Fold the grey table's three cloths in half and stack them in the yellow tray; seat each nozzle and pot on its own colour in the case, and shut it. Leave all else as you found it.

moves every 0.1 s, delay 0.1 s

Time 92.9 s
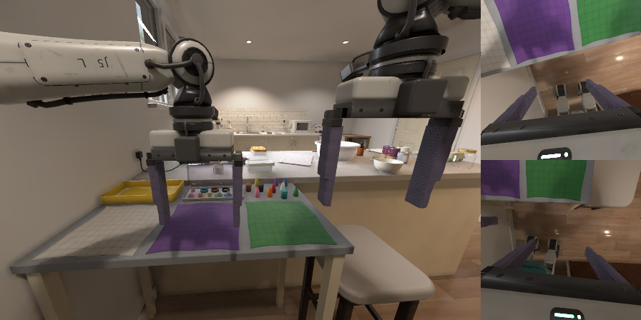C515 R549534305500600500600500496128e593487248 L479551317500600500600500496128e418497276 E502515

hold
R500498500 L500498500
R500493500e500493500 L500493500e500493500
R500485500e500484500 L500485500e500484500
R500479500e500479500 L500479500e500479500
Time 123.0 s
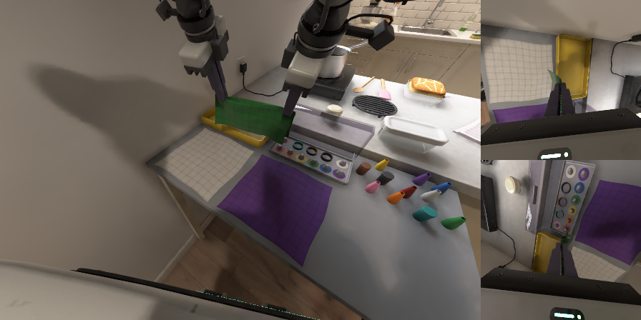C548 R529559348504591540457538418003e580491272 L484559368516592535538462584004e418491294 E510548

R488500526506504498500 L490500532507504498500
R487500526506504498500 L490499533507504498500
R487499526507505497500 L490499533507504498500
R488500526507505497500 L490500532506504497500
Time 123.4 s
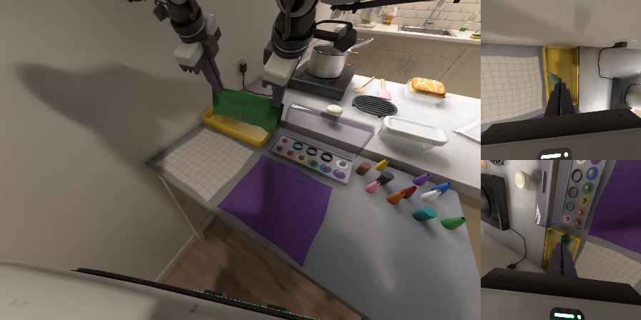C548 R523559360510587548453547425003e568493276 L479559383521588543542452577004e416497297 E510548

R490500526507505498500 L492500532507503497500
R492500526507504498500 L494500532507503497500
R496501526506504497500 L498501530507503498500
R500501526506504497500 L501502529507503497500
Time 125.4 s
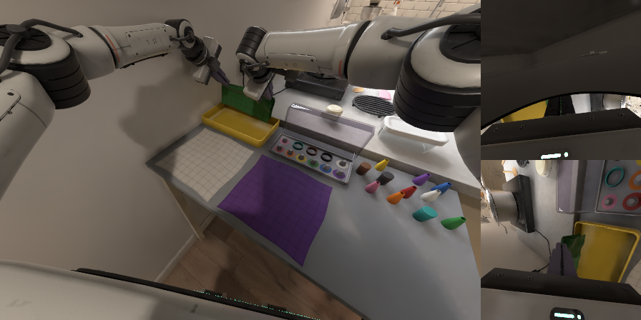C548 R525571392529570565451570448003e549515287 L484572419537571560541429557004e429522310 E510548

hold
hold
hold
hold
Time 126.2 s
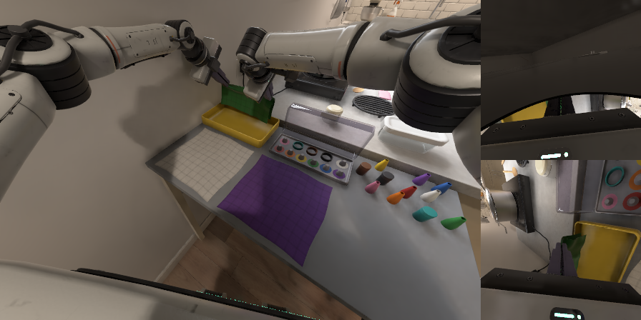C548 R525572392529570565451569448003e549515287 L484572419537571560541429558004e428522310 E510548

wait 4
R501501500 L501501501
R503502502501500499500 L503502503501500500500
R506504504 L506504504501500499500
R508506505502500499500 L507506505502500499500
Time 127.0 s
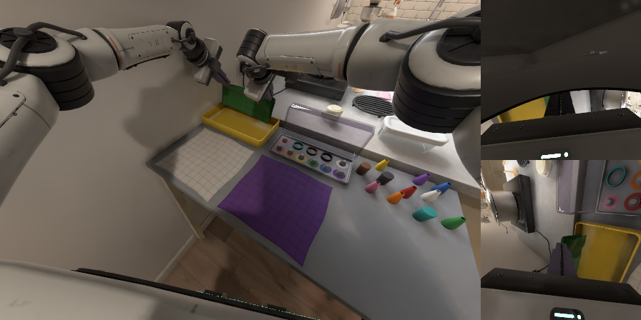C548 R526573393529569566451570448003e550515288 L485572420538570561541429557004e430523310 E510548

R508507504 L507508505
R506509503501501499500e504508501 L506510504501500499500
R503511500e504511503 L503511501
R499512497 L499511498500499500500
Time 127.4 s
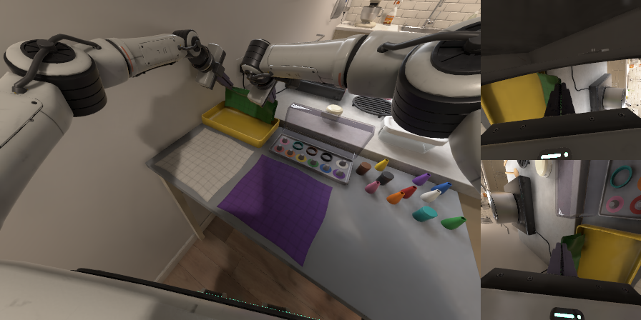C548 R529577394531568567452572450003e551518289 L488576421539569562540427556004e432526311 E510548

R497511494499500501500 L496511495
R495511493 L495511493499500501500
R494511492498499501500 L493511492498500502500e493495499
R494512491497499501500 L493511491497500502500
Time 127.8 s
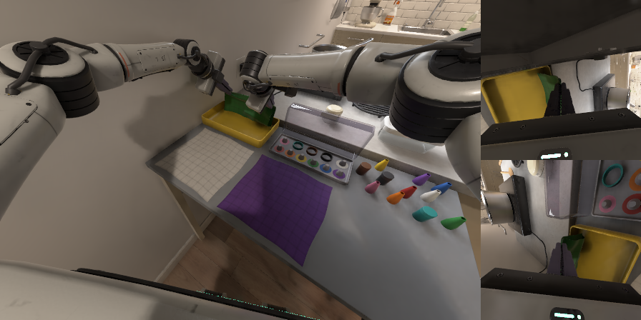C548 R526582391529569566451570448003e553519289 L486582419537570561541429557004e429525310 E510548

R495511490498500502500 L494510490498500502500
R494511490498500502500 L493511491498500502500
R494510491497500501500 L493512491497500502500
R494511491497500501500 L494511491497500501500
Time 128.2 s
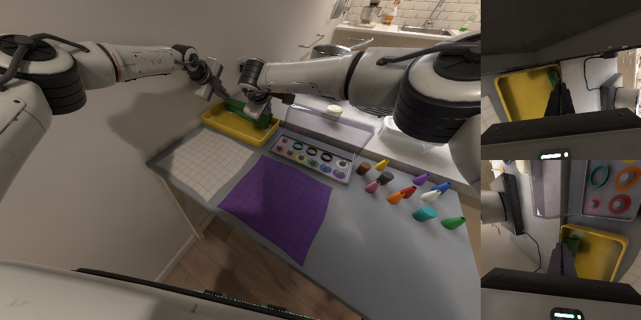C548 R524586387527572564450567446003e554520289 L483586415535573558543432560004e425524310 E510548

R493511490497499502500 L493511491498500501500
R494511490498499502500 L493510491498500502500
R494511490498500502500 L494510490497500502500
R494511491497500502500 L494510490497500502500
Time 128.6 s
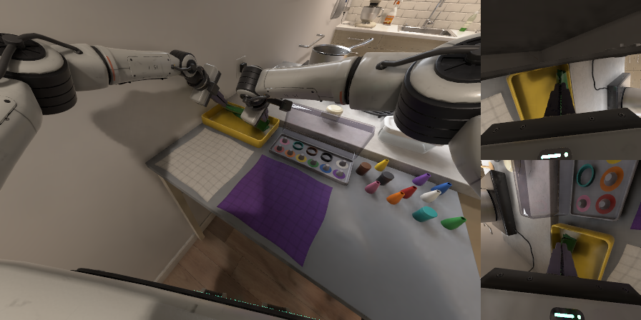C548 R521591383525575562449564443003e555520289 L480591410534576555544435562004e422523309 E510548

R494510491497500502500 L493511491497499502500
R494510490497499501500 L493511491497499502500
R494511490497499501500 L494511490497500502500
R494511490497500502500 L493511490497500502500
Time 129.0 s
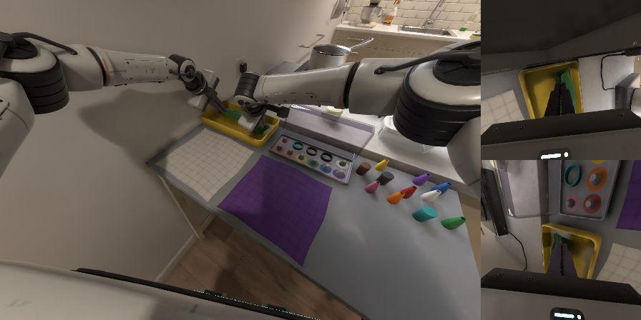C548 R518596379522578558448560440003e555521289 L477596406531579552545439565004e420523308 E510548

R494510491497500502500 L494510491498500502500
R495508493 L495508493498500502500
R497505495499500501500 L497505495
R498503496499500501500 L498503497
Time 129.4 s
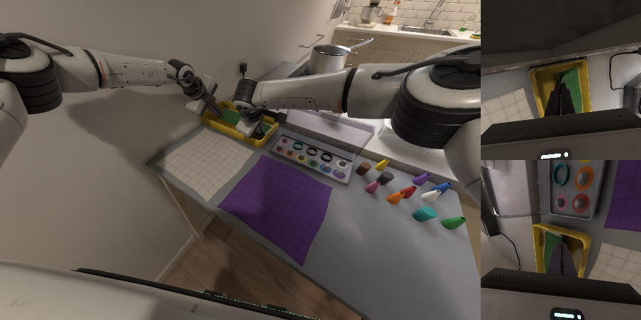C548 R516599376521580556446557438003e556522290 L475599403529582550547442567004e418522308 E510548

R499502498 L499501499
hold
R500500500
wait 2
R500500499499499500500 L498501498498500501500
